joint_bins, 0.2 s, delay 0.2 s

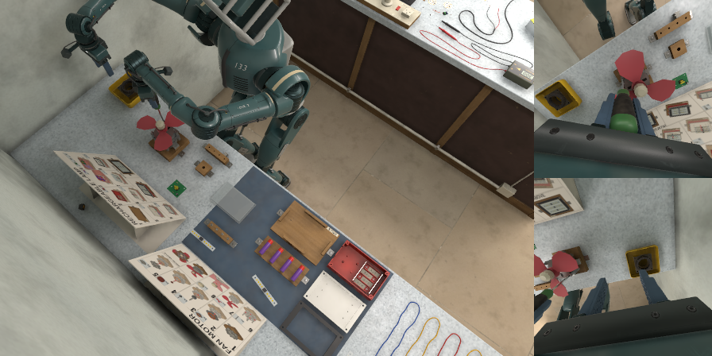R joints 123 56 -107 91 -72 100 24, 469 -325 290, 0 1 -100, 17 -98 -1, 56. L joints 102 -6 -83 76 100 -99 -129, 398 -116 248, 0 1 -100, 54 84 1, 29. Torso joints 366. Base. Camera 599 780 1422, -25 -31 -92, -77 64 0

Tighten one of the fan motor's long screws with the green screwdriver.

128 128 128 128 128 128 128 130 134 128 125 127 135 131 160 2 128 128 128 128
